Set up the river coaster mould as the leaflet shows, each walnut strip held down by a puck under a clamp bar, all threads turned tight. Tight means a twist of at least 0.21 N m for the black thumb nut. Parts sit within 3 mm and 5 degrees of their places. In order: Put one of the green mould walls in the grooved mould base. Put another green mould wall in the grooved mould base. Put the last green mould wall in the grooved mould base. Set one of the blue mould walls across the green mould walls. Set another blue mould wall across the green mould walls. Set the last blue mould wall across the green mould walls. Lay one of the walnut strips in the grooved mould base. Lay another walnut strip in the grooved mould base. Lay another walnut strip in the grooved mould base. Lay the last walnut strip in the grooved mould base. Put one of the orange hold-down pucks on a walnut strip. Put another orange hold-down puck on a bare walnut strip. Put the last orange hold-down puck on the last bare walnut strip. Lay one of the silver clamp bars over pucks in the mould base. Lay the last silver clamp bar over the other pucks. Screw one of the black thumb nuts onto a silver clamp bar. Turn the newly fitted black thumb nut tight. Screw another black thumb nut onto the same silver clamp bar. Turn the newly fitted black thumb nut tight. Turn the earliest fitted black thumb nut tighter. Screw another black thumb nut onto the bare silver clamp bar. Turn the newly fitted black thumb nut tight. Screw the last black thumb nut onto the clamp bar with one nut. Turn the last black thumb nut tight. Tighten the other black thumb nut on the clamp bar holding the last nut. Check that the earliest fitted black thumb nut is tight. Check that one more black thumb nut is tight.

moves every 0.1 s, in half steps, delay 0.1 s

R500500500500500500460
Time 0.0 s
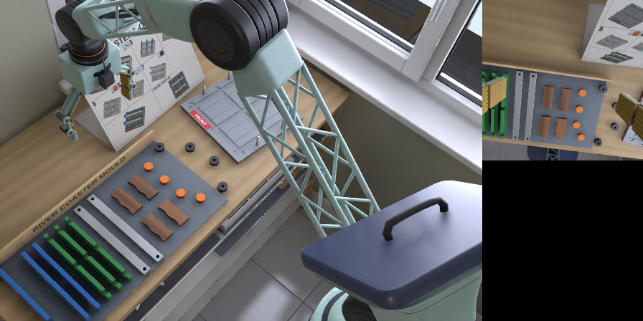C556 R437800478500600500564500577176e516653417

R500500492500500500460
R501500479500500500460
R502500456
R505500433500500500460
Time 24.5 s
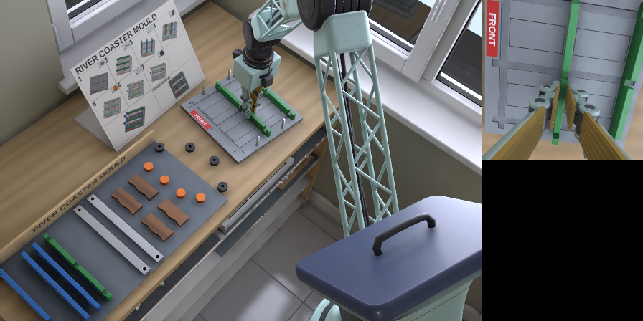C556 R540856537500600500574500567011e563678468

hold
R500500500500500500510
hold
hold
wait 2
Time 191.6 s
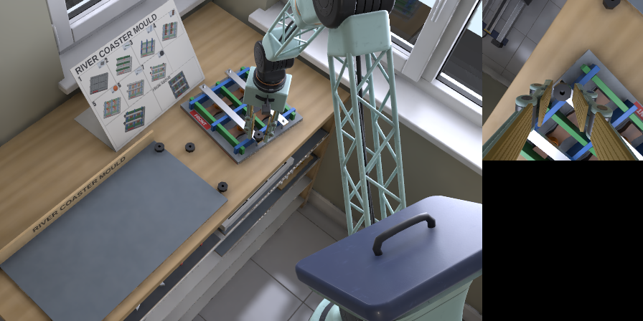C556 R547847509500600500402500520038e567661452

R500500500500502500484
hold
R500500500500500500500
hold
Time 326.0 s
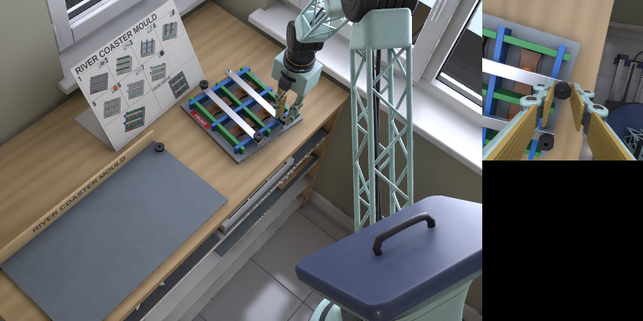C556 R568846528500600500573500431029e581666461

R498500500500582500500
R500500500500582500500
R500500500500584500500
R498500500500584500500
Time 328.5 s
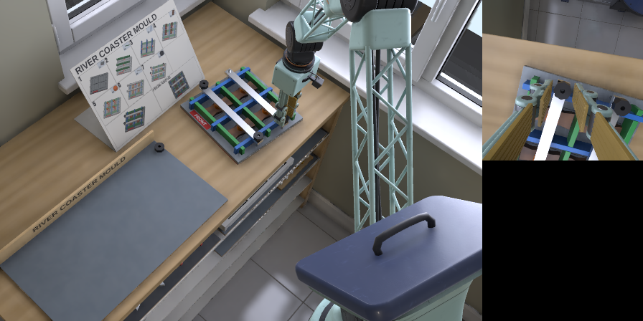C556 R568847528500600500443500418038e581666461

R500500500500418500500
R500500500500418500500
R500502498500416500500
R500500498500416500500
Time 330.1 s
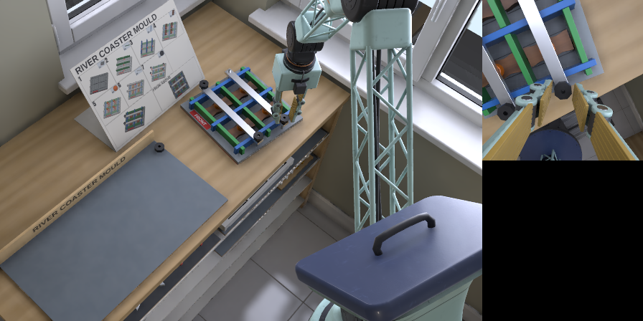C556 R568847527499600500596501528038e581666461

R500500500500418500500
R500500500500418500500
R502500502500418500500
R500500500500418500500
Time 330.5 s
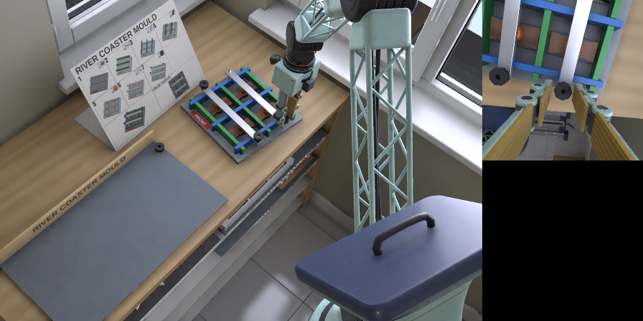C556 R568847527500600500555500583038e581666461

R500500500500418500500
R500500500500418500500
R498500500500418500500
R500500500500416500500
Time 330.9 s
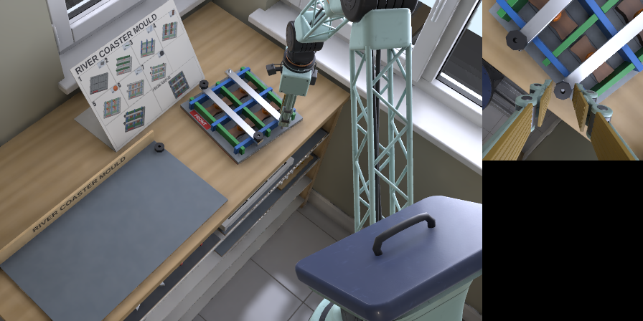C556 R568847528500600500498500600038e581666461

R500500500500416500500
R500500500500418500500
R500500500500418500500
R500500500500418500500
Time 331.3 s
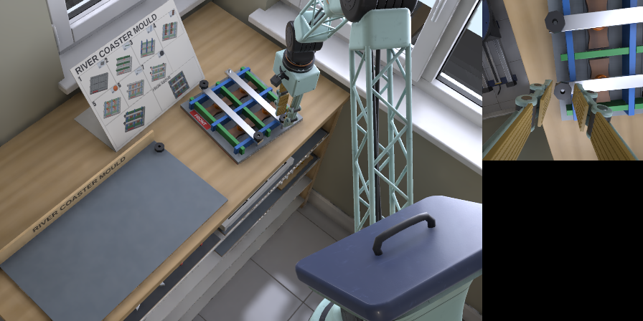C556 R568847528500600500446500584038e581666461

R500500502500418500500
R500500500500426500500
R500500500500454500500
hold
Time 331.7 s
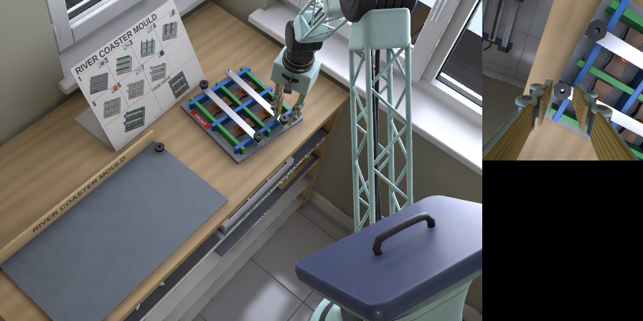C556 R568847528501600500407501536038e581666461

hold
hold
R500500500500500500485
hold
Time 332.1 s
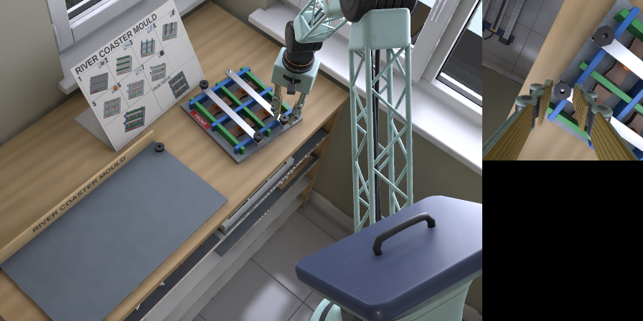C556 R568847528501600500406501533038e581666461

hold
hold
hold
hold
R500500500500508500492
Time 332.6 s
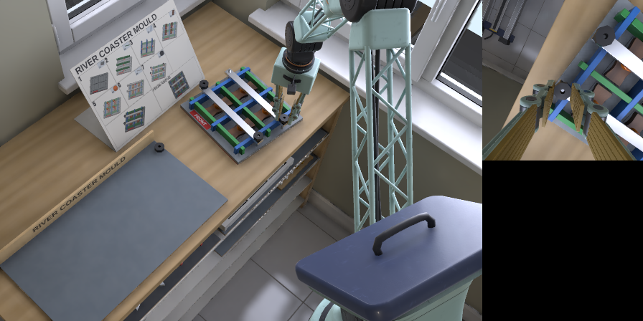C556 R568847528501600500406501533029e581666461

R500500500500538500500
R500500500500568500500
R500500500500582500500
R500500500500584500500
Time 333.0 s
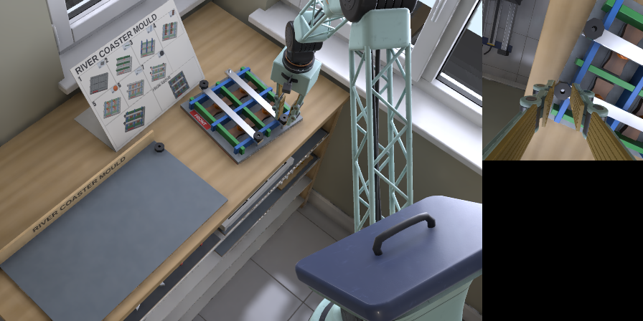C556 R568847528500600500422501563029e581666461

R500500500500582500500
R500500500500582500500
R500500500500582500500
R500500500500582500500
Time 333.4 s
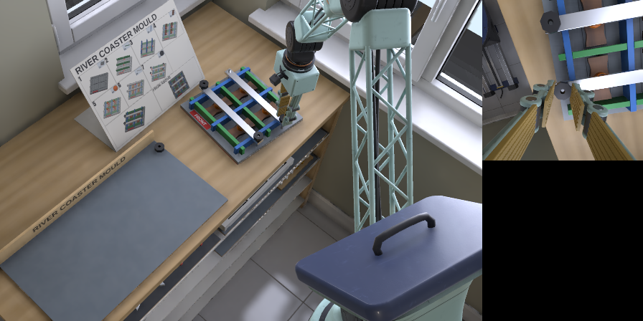C556 R568847528500600500473500596029e581666461

R500500500500584500500
R500500500500584500500
R500500500500582500500
R500500500500582500500
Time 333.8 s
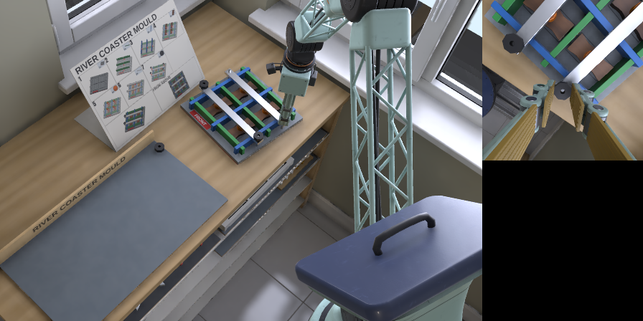C556 R568847528500600500533500594029e581666461

R500500500500582500500
R500500500500582500500
R500500500500584500500
R500500500500584500500
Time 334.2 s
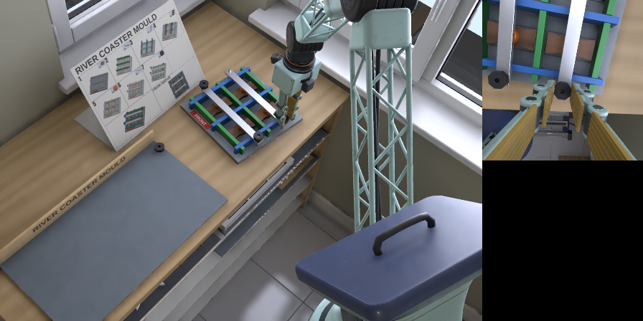C556 R568847528500600500577500564029e581666461

R500500500500582500500
R500500500500582500500
R500500500500582500500
R500500500500582500500
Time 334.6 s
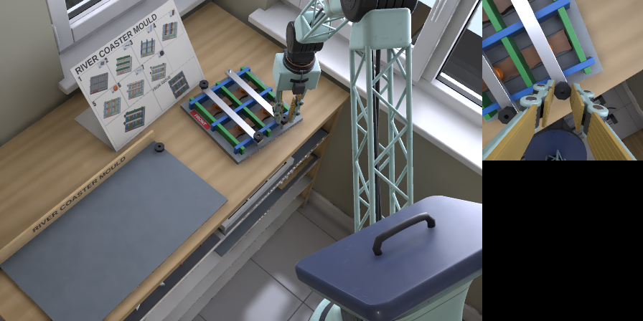C556 R568847528500600500600500508029e581666461

R500500500500584500500
R498500500500584500500
R498500500500582500500
R500500500500582500500
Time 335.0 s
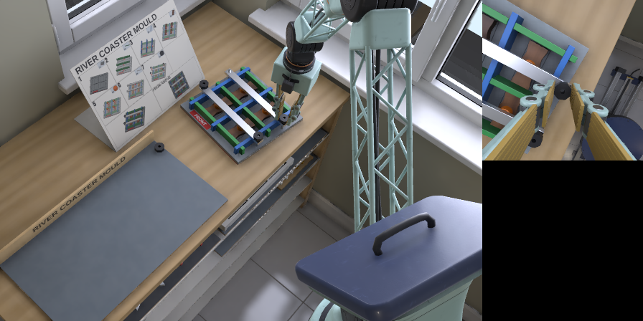C556 R568847528500600500586500448029e581666461

R500500500500582500500
R500500500500584500500
R498500500500584500500
R498500500500582500500
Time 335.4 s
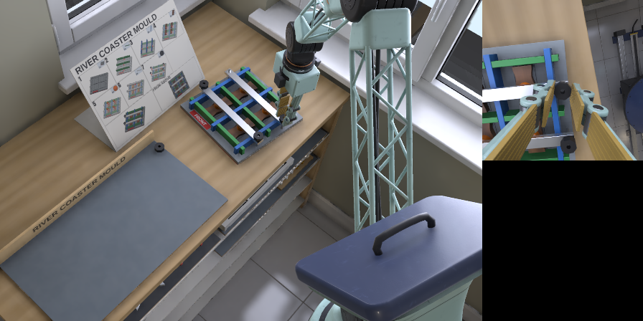C556 R568847528500600500533500406029e581666461

R498500500500582500500
R500500500500582500500
R500500500500582500500
R500500500500582500500
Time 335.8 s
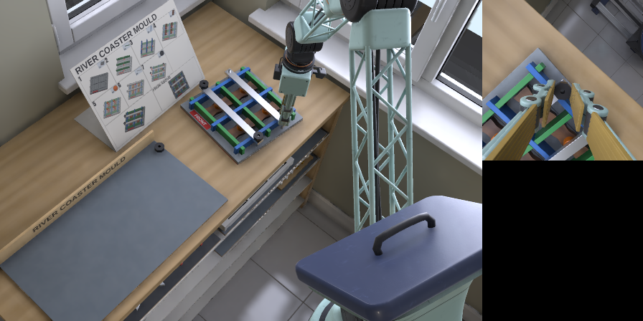C556 R568847528500600500473500404029e581666461

R498500500500584500500
R498500500500584500500
R500500500500582500500
R500500500500566500500
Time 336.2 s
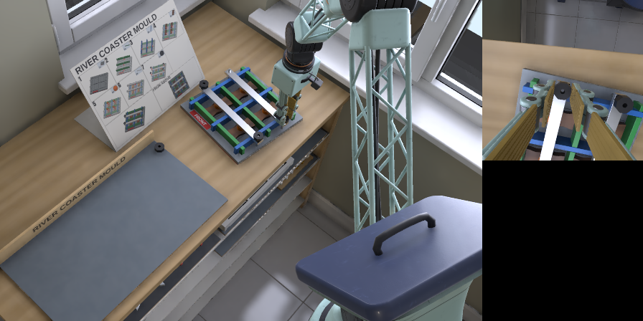C556 R568847528500600500422500437029e581666461

R500500500500536500500
hold
hold
R500500500500500500512
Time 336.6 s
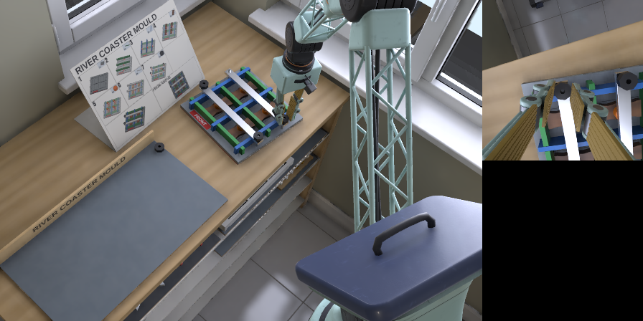C556 R568847528500600500410500457029e581666461

hold
hold
hold
hold
hold
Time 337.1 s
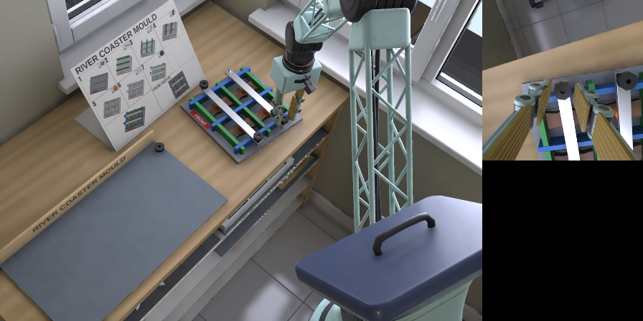C556 R568847528500600500410500457041e581666461

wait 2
R498486500500496500500
R496474499500490500500
R478468493500472500500
R459476489500454500500
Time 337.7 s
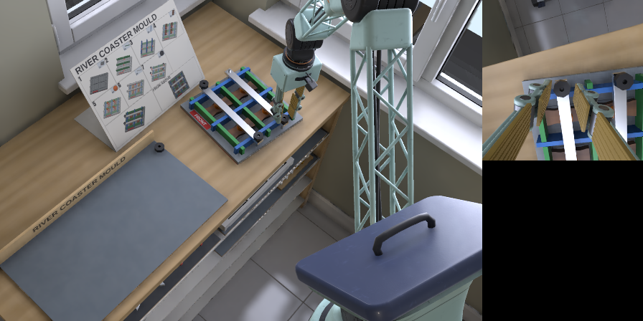C556 R567844527500600500412500452041e581664459

R439484485500438500500
R432494480500430500500
R428500479500428500500
R428500479498430500500
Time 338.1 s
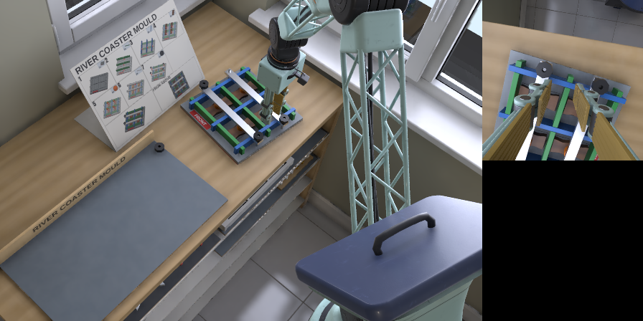C556 R552841523501600501448501414041e572662454

R428500481498430502500
R428500481498430502500
R428500481498430502500
R426500480498428502500
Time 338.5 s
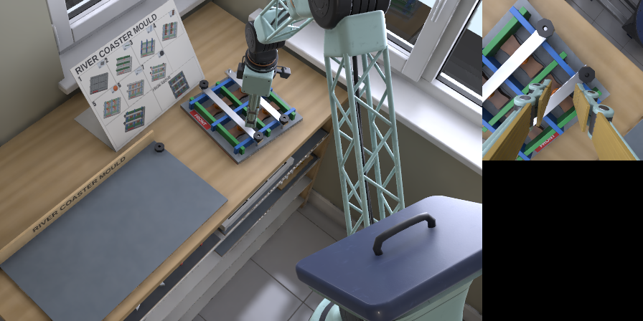C556 R537841519501600500498500400041e563663452

R428502479498428502500
R430500481500430502500
R428500481500430502500
R428500479498430502500
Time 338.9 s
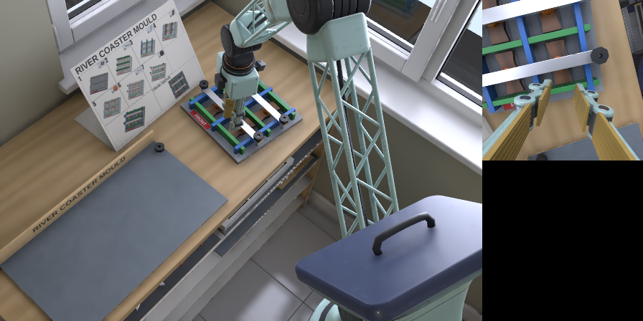C556 R522841515501600501549500413041e553663449

R428500479498430502500
R428500481498430502500
R428498481498428502500
R428500481500428502500
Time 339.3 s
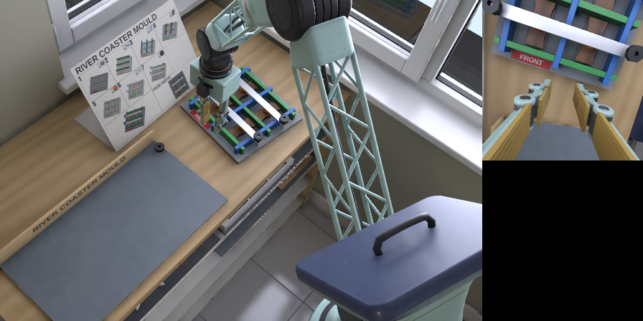C556 R508841511501600500583499444041e547665447

R428500481500430502500
R428500479498430502500
R428502479498430502500
R428502479500430502500
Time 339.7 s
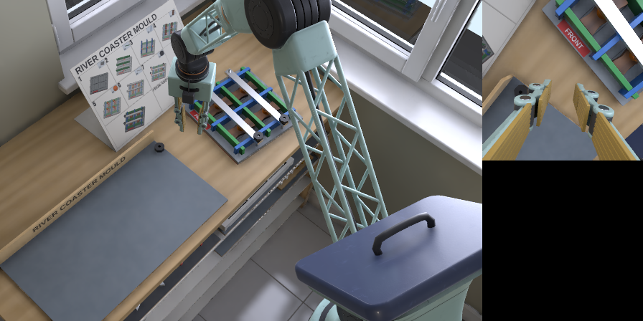C556 R493841507501600500600499494041e538667444

R428504481500430502500
R431510483498430502500
R434516482498432502500
R443526484500438502500
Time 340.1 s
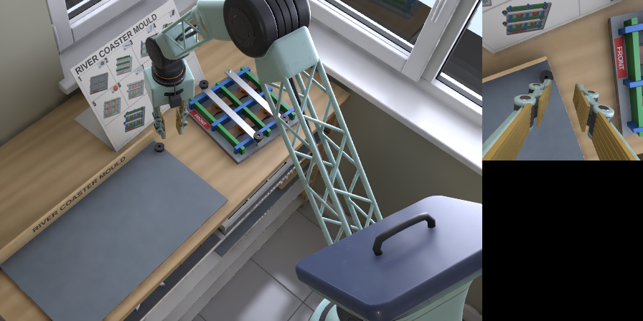C556 R478842503501600500590499545041e529670441

R460532488500450502500
R480536494500462502500
R493534497499480504500
R498526498501494504500
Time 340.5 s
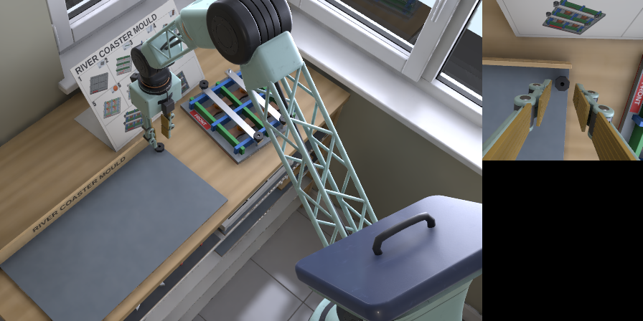C556 R471850501501600500569499573041e521676442

R500514500500500502500
hold
hold
hold
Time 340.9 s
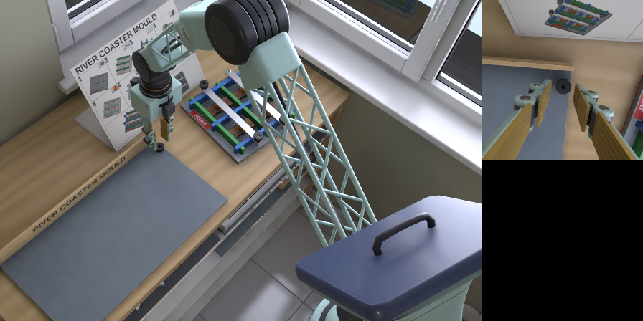C556 R471851501500600500569500573041e521677443

R500512502
R502522502
R500534500
R500534500
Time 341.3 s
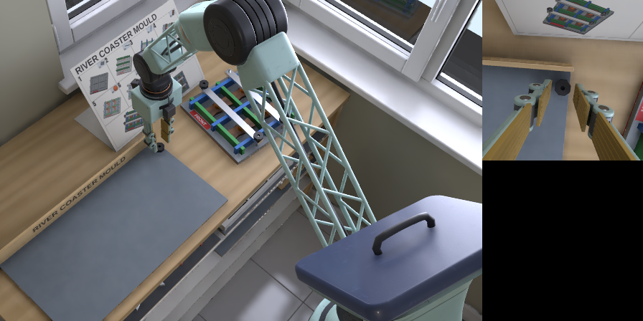C556 R471855501500600500569500573041e521679444

R500530500
R502522500
R500510500
hold
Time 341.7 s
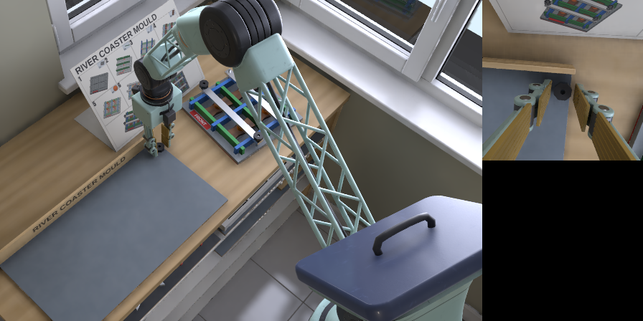C556 R471861501500600500569500573041e518683446

hold
hold
R500500500500500500460
hold
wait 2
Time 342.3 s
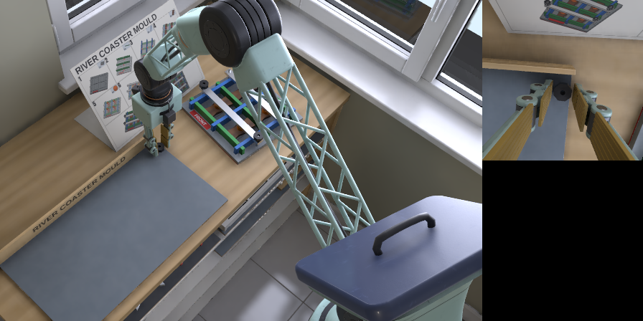C556 R471860501500600500569500573029e518683446

hold
hold
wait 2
R500482500
R500464500
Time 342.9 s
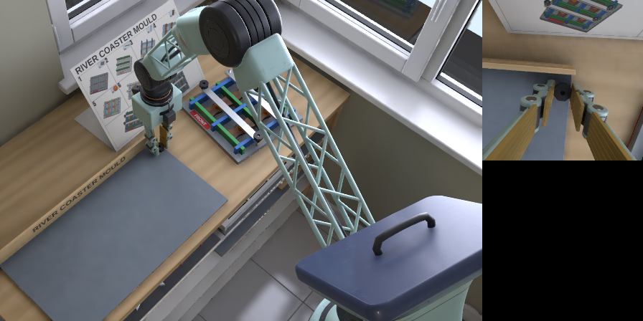C556 R471860501500600500569500573029e519682446

R500450498
R500448500500498500500
R503442505500490498500
R511442514498478498500
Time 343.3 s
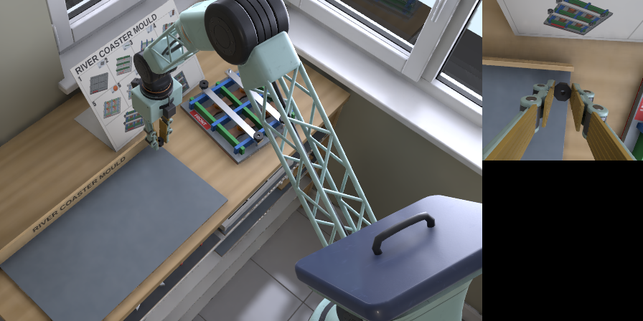C556 R471851501500600501568500573029e522677443

R527454539498458498500
R543468564498442500500
R555484580498434500500
R558494583500432500500
